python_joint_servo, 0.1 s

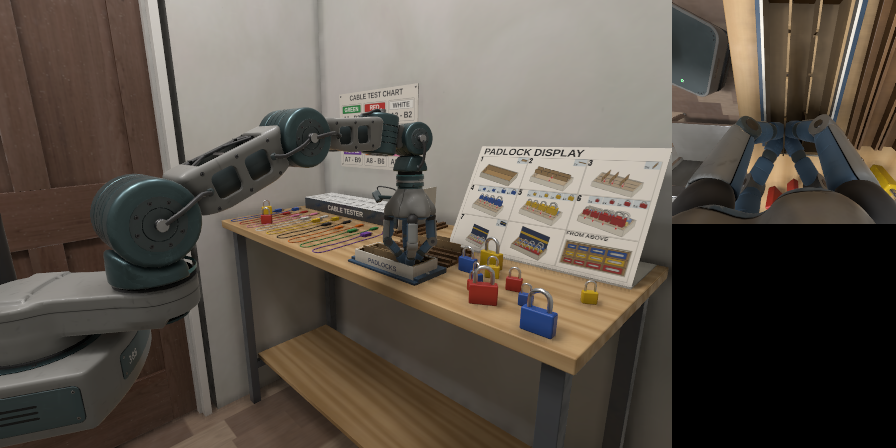R joints 9 -36 62 39 19 83 26, 703 170 860, -3 -6 -100, 94 -33 -1, 2, tips 0 -10 156, 12 0 156, 0 11 156, -11 0 156. Torso joints 531. Base. Camera 338 -570 1146, 25 94 -24, 96 -27 -4
arm.servo_j([0.166, -0.625, 1.074, 0.674, 0.337, 1.441, 0.460])
arm.gripper.move(0.002)
arm.move_thumb(0.000, -0.010, 0.156)
arm.move_index(0.012, 0.000, 0.156)
arm.move_middle(0.000, 0.011, 0.156)
arm.move_ring(-0.011, 0.000, 0.156)
torso.move(0.531)
base.move(0.000, 0.000, 0.000)

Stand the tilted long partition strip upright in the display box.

arm.servo_j([0.183, -0.644, 1.088, 0.663, 0.319, 1.438, 0.480])
arm.gripper.move(0.000)
arm.move_thumb(0.000, 0.002, 0.149)
arm.move_index(-0.008, -0.001, 0.143)
arm.move_middle(0.000, -0.006, 0.145)
arm.move_ring(0.009, -0.001, 0.144)
